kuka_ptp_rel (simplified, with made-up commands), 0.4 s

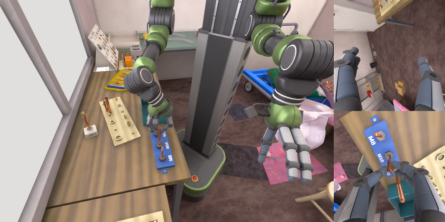R joints -29 2 76 38 -85 77, 380 16 120, 3 -1 -100, 59 -81 3, 9, tips 0 -10 145, 12 12 145, -12 21 146. L joints 29 -23 122 0 -94 1, 380 389 272, 62 35 -71, -61 -35 -71, 126, tips 0 75 145, 12 -74 147, -12 -74 147. Torso joints 843. Base. Camera 697 317 601, -58 -49 -65, -65 76 1

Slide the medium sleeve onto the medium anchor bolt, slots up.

R: PTP_REL {A1 0.06, A2 0.05, A3 -0.20, A4 0.00, A5 0.08, A6 -0.14}
R: GRIP(0.0)
R: SET_thumb({thumb_x 0.0, thumb_y -3.3, thumb_z 1.1})
